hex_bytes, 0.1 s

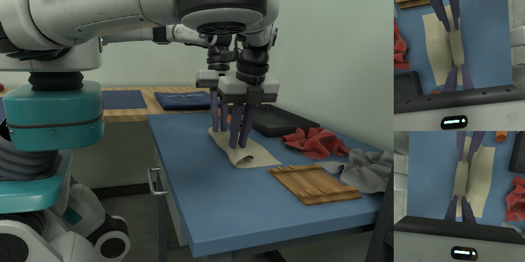R 109 226 610, -6 98 20, 97 0 26, 14. L 74 226 732, 5 98 -20, -97 0 -25, 14. Base. Camera 1087, 1 31 95, 100 -3 0

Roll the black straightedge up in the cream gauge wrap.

8027F77E07F68087FEE9B8078047DB800800800E9A800800800
